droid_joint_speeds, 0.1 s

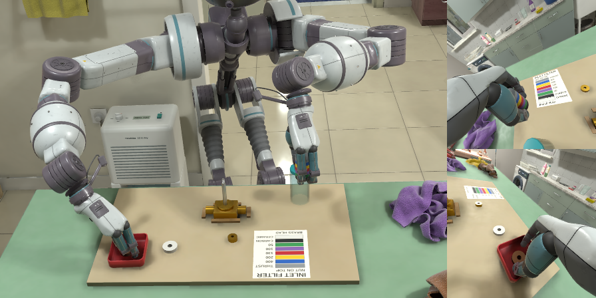R joints -35 123 62 65 133 -53 -28, 894 -476 44, -9 21 -97, 90 44 1, 30, tips 21 22 154, 22 91 155, 9 54 92. L joints 138 25 -87 86 66 -82 63, 896 0 176, 1 1 -100, -100 -3 -1, 29, tips 21 -33 153, 33 -81 154, 9 -84 154. Torso joints 273. Camera 2145 -396 1103, -83 13 -54, 20 98 -8

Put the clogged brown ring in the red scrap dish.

[0.10, 0.01, 0.00, -0.03, -0.02, -0.10, 0.05, 0.76, 0.000, 0.000, 0.000, 0.000, 0.000, 0.000, 0.000, 0.000, 0.000, 0.00, 0.00, 0.00, 0.00, 0.00, 0.00, 0.00, 0.88, 0.000, 0.000, 0.000, 0.000, 0.000, 0.000, 0.000, 0.000, 0.000, 0.000]
